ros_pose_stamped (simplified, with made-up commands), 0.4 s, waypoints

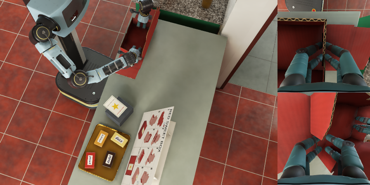R 428 71 28, -8 60 -80, -11 79 60, 9, tips 18 -13 131, 19 13 131, -19 11 130, -19 -13 131. L 365 278 19, -9 -1 -100, -15 99 0, 0, tips 18 6 130, 19 -7 130, -19 -5 130, -19 8 130. Base. Camera 834 -701 1685, -16 31 -94, 89 45 0
right_pose: {position: {x: 0.4276, y: 0.0708, z: 0.0277}, orientation: {x: 0.065, y: -0.946, z: -0.317, w: 0.023}}
right_gripper: {position: 0.0092}
right_thumb: {thumb_x: 0.0183, thumb_y: -0.0126, thumb_z: 0.1309}
right_index: {index_x: 0.0186, index_y: 0.0128, index_z: 0.1309}
right_middle: {middle_x: -0.0186, middle_y: 0.0107, middle_z: 0.1302}
right_ring: {ring_x: -0.0186, ring_y: -0.0131, ring_z: 0.1308}
left_pose: {position: {x: 0.3646, y: 0.2781, z: 0.0190}, orientation: {x: 0.074, y: -0.996, z: 0.001, w: 0.047}}
left_gripper: {position: 0.0000}
left_thumb: {thumb_x: 0.0183, thumb_y: 0.0056, thumb_z: 0.1301}
left_index: {index_x: 0.0186, index_y: -0.0066, index_z: 0.1304}
left_middle: {middle_x: -0.0186, middle_y: -0.0047, middle_z: 0.1300}
left_ring: {ring_x: -0.0186, ring_y: 0.0079, ring_z: 0.1299}
base: {forward: 0.0000, left: 0.0000, turn_left: 0.000}

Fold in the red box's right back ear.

right_pose: {position: {x: 0.4320, y: 0.0850, z: 0.0281}, orientation: {x: 0.070, y: -0.946, z: -0.317, w: 0.025}}
right_gripper: {position: 0.0104}
right_thumb: {thumb_x: 0.0183, thumb_y: -0.0128, thumb_z: 0.1309}
right_index: {index_x: 0.0186, index_y: 0.0134, index_z: 0.1308}
right_middle: {middle_x: -0.0186, middle_y: 0.0153, middle_z: 0.1313}
right_ring: {ring_x: -0.0186, ring_y: -0.0134, ring_z: 0.1309}
left_pose: {position: {x: 0.3647, y: 0.2771, z: 0.0172}, orientation: {x: 0.080, y: -0.996, z: 0.003, w: 0.048}}
left_thumb: {thumb_x: 0.0184, thumb_y: -0.0168, thumb_z: 0.1157}
left_index: {index_x: 0.0186, index_y: 0.0282, index_z: 0.1026}
left_middle: {middle_x: -0.0186, middle_y: 0.0263, middle_z: 0.1079}
left_ring: {ring_x: -0.0186, ring_y: -0.0232, ring_z: 0.1089}
base: {forward: 0.0000, left: -0.0004, turn_left: 0.000}
